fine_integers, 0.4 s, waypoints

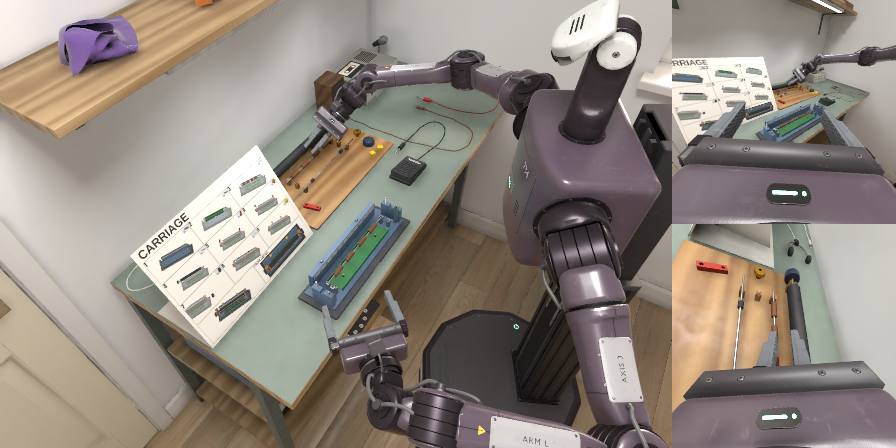R 656 -411 76, 62 55 -57, 78 -40 47, 19. L 442 275 269, 36 -93 -10, -93 -36 1, 110. Base. Camera 384 748 1032, 12 -66 -75, -99 -12 -5
65646,-41082,7649,-21482,-16927,-14386,1866,44248,27521,26894,15602,-10645,14120,11000,0,0,0

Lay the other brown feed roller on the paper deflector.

65613,-41001,3791,-21477,-16924,-14362,1866,44252,27521,26881,15596,-10648,14128,11000,-6,-9,0
